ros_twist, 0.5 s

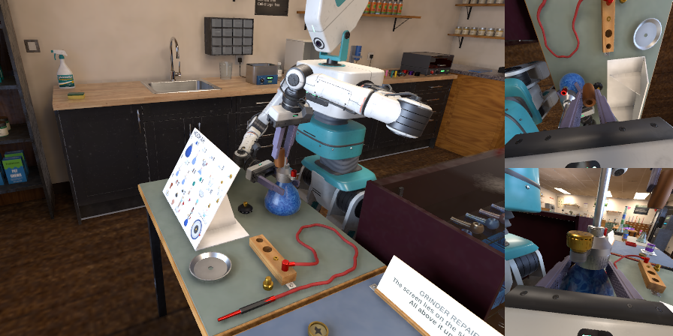R 280 104 101, -37 92 -14, 93 37 0, 85. L 381 188 286, 1 -25 -97, 100 7 0, 30. Base. Camera 907 1040 687, -41 -81 -42, -90 43 3

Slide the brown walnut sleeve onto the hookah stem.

right_twist: {linear: {x: 0.000, y: 0.000, z: 0.000}, angular: {x: 0.00, y: 0.00, z: 0.00}}
right_gripper: {position: 0.081}
left_twist: {linear: {x: -0.134, y: -0.151, z: 0.121}, angular: {x: -0.08, y: 0.00, z: -0.60}}
left_gripper: {position: 0.026}
cmd_vel: {linear: {x: 0.000, y: 0.000}, angular: {z: 0.000}}
